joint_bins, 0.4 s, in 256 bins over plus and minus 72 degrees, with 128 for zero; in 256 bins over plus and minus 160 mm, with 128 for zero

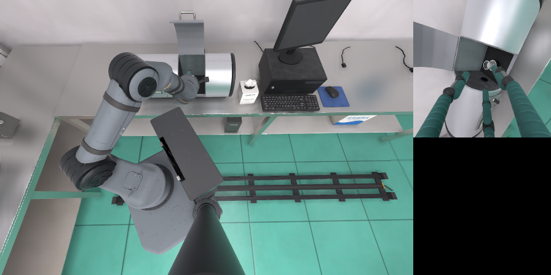R joints 49 112 53 99 -56 -40 -106, -318 -447 306, -38 -68 -62, -60 69 -39, 64. Torso joints 879. Base. Head -120 69. Camera -88 121 966, -18 -31 -93, -86 51 0

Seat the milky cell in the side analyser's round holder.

done
